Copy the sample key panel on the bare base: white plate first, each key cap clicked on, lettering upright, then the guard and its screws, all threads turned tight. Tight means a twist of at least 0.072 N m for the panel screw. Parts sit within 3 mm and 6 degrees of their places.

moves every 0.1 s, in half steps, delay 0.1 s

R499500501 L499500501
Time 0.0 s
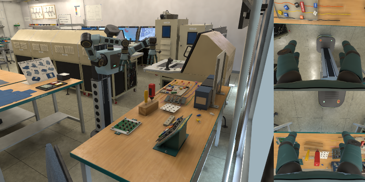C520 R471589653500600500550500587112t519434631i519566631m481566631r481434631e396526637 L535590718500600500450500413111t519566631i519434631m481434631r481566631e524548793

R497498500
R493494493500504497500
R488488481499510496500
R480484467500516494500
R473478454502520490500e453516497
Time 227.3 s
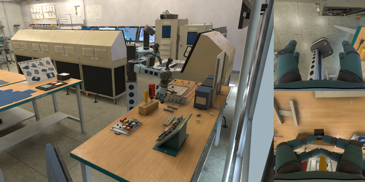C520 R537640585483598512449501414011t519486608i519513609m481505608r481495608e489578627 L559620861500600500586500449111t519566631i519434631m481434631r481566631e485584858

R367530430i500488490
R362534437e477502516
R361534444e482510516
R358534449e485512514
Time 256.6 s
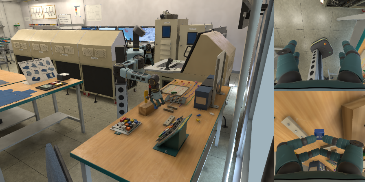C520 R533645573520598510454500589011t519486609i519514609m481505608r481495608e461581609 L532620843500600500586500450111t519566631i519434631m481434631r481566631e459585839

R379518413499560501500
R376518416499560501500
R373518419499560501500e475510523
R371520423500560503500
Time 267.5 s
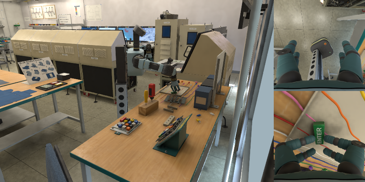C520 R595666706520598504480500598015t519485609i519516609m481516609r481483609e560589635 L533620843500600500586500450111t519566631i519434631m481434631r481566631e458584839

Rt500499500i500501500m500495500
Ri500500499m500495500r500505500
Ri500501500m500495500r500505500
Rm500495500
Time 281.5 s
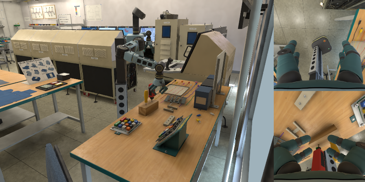C520 R537624587496599510406499465035t519474610i519526610m481526610r481474611e470547604 L532582843500600500586500450111t519566631i519434631m481434631r481566631e458545839

R594542604496456496500e597494470
R589544605496456496500
R585546607496458496500
R581550608497458494500
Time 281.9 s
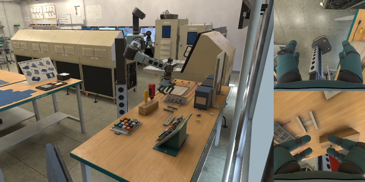C520 R554632606495600505419499441035t519474610i519526610m481526610r481474611e488546599 L532582843500600500586500450111t519566631i519434631m481434631r481566631e458545839

R578552611497458494500
R572554613497460494500e634506518
R571554615499460493500e632516531
R565556614500462494500e623528542
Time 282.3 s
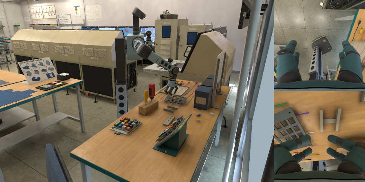C520 R569642625496600501437499422035t519474610i519526610m481526610r481474611e513544599 L532582843500600501586500450111t519566631i519434631m481434631r481566631e458545839

R561554610500462494500e615528551
R550544593500468494500
R538532568500476494500
R523518539
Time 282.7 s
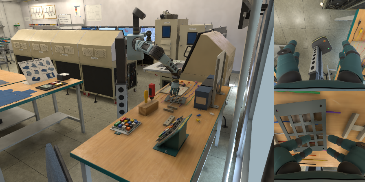C520 R580651645498600500457499410035t519474610i519526610m481526610r481474611e534549607 L533582843500600500586500450111t519566631i519434631m481434631r481566631e458545839

R508508517500494497500
R501500504500498497500
hold
hold
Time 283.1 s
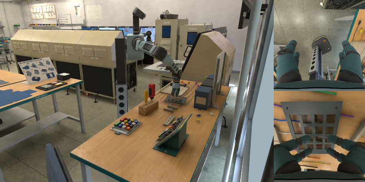C520 R583654650499600500463500407035t519474610i519526610m481526610r481474611e538551610 L532582843500600500586500450111t519566631i519434631m481434631r481566631e458545839

hold
hold
hold
R496500498
hold
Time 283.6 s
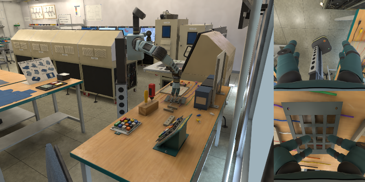C520 R583654650500600500463500407035t519474610i519526610m481526610r481474611e538551610 L533582843500600500586500450111t519566631i519434631m481434631r481566631e458545839

hold
hold
R499516499
R497534500
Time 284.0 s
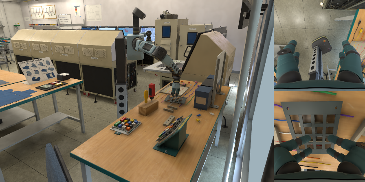C520 R583654650500600500463500407035t519474610i519526610m481526610r481474611e538551610 L532582843500600500586500450111t519566631i519434631m481434631r481566631e458545839

R497548500
R499548501
R499542501
R499534499
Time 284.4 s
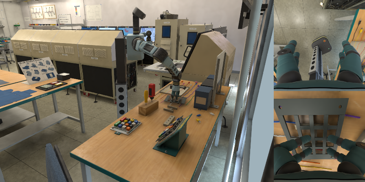C520 R583661650500600500463500407035t519474610i519526610m481526610r481474611e541554613 L533582843500600500586500450111t519566631i519434631m481434631r481566631e458545839

R499520499
hold
hold
Rt500504499m500496499r500503499
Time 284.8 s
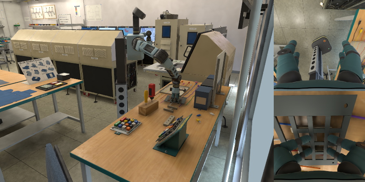C520 R583666650500600500463500407035t519474610i519526610m481526610r481474610e542557614 L532582843500600500586500450111t519566631i519434631m481434631r481566631e458545839

hold
Rm500501500r500503499
Rt500505500m500501500r500504499
Rt500501500r500505500
Rt500502499i500497499m500497499r500503499
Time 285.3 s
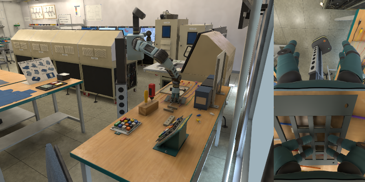C520 R583665651500600500463500407033t519477609i519526610m481525609r481477609e542557615 L532582843500600500586500450111t519566631i519434631m481434631r481566631e458545839

Rt500506496i500489495m500489495r500509495
Rt500510493i500483491m500483490r500515490
Rt500511492i500483490m500482488r500517488
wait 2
R497486497
R497468497i500484491
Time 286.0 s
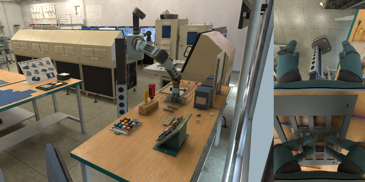C520 R583665651500600500463500407031t519478609i519525610m481525609r481478609e542557615 L532582843500600500586500450111t519566631i519434631m481434631r481566631e458545839

R497450497
R494436500
R493414501
R490390501
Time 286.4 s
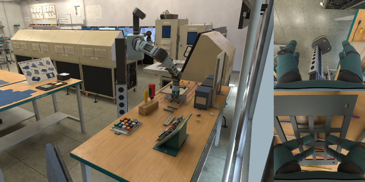C520 R582656650500600500463500407031t519478609i519525610m481525609r481478609e538551610 L533582843500600500586500450111t519566631i519434631m481434631r481566631e458545839

R489368500e455448466
R486356499e448452467
R484352501e449456471
R484352501
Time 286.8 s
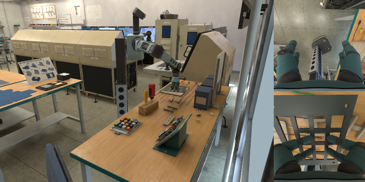C520 R581636650501600500463500407031t519478609i519525610m481525609r481478609e530544605 L532582843500600500586500450111t519566631i519434631m481434631r481566631e458545839

R486354502
R486362502
R487386501
R492416500
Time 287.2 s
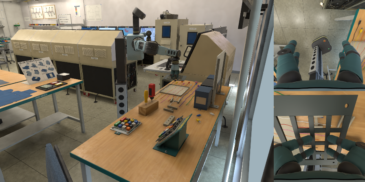C520 R578610650501600500463501407031t519478609i519525610m481525609r481478609e521539601 L532582843500600500586500450111t519566631i519434631m481434631r481566631e459545839

R494452500
hold
hold
hold
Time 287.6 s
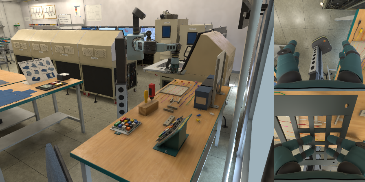C520 R577599650500600500463500407030t519478609i519525610m481525609r481478609e520537600 L532582843500600500586500450111t519566631i519434631m481434631r481566631e458545839

hold
B497496500
B492488500
B487480500
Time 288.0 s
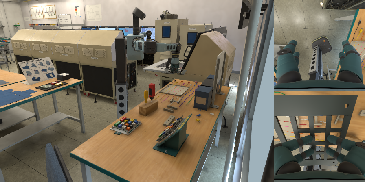C520 R577599650500600500463500407030t519478608i519525610m481525609r481479609e519537600 L532582843500600500586500450111t519566631i519434631m481434631r481566631e458545839

B482472500
B477464500
Rt500510494m500481487 B473458500
B470453500
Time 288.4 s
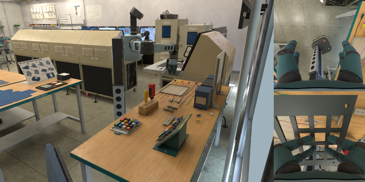C520 R570599638500600500463500407030t519479608i519525610m481524609r481479608e511537588 L525582831500600500586500450111t519566631i519434631m481434631r481566631e450545827

B467448500
B465445500
B464443500
B463443500
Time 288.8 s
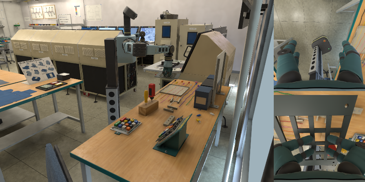C520 R553599613500600500463500407029t519479608i519524610m481524609r481479608e494537560 L509582806500600500586500450111t519566631i519434631m481434631r481566631e432545798

B463443501
Rt500510495i500486491m500485491r500513492 B465445501
R499500501t500497502i500505505m500507507r500492507 B467448500
R501500501t500495503i500508507m500510508 B501502500
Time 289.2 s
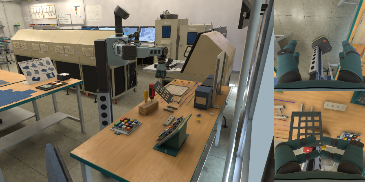C520 R539599591500600500463500407007t519487606i519510602m481508601r481493601e482537541 L494582784500600500586500450111t519566631i519434631m481434631r481566631e420545780

Rr500490507
hold
hold
hold
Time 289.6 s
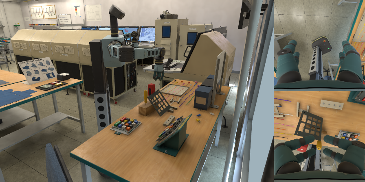C520 R539598593500600500463500407019t519482609i519517608m481517609r481483608e486536543 L493582785500600500587500450111t519566631i519434631m481434631r481566631e422545781

hold
hold
hold
hold
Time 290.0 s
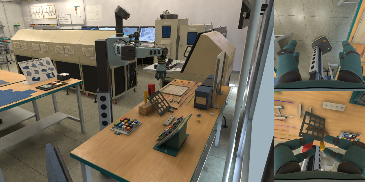C520 R539599590501600501462501407019t519482609i519518609m481518609r481482609e480538542 L494580782501600502586500450111t519566631i519434631m481434631r481566631e420546780

hold
hold
R497500494
hold
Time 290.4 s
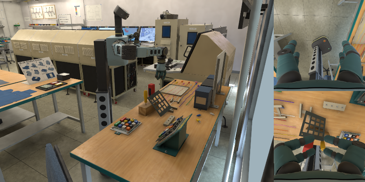C520 R541599594500600499463499407019t519482609i519518609m481518609r481482609e483537542 L496583786499600500587500450111t519566631i519434631m481434631r481566631e421545780

hold
hold
hold
B503499493
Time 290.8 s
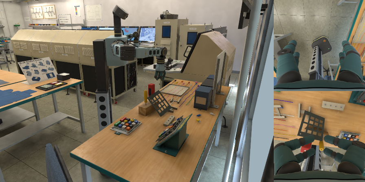C520 R539599591500600500463500407019t519482609i519518609m481518609r481482609e482537542 L494581784500600501586500450111t519566631i519434631m481434631r481566631e421545780

B507497478
B513494461
B517492447
R505504493 B519491441
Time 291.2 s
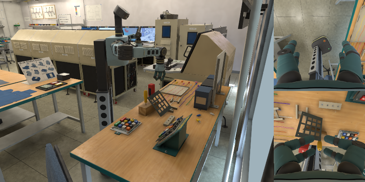C520 R537598585500600500457500410019t519482609i519518609m481518609r481482609e477537538 L504582781500600500583500445111t519566631i519434631m481434631r481566631e431545780

B518492442
B516493450
B512495464
B506498482
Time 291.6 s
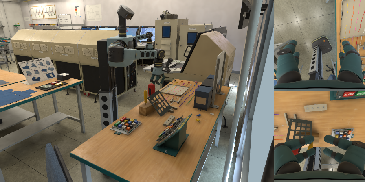C520 R531599566500600500442500418019t519482609i519518609m481518609r481482609e463537531 L531582764500600501573501431111t519566631i519434631m481434631r481566631e458545777

hold
hold
hold
hold
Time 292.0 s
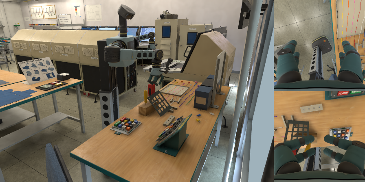C520 R528599563500600500440500420019t519482609i519518609m481518609r481482609e460537530 L535582761500600500570500429111t519566631i519434631m481434631r481566631e463545776

hold
hold
hold
hold
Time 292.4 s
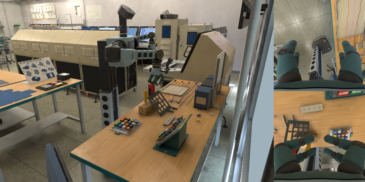C520 R529599563500600500440500420019t519482609i519518609m481518609r481482609e460537530 L535582761500600500570500429111t519566631i519434631m481434631r481566631e463545776

R504518516510500507500t500496500i500504500m500504500r500496500
R516544532523498516500t500492502i500509502m500508502r500492502
R528576553540498528500i500508502
R538602568550498536500m500505501
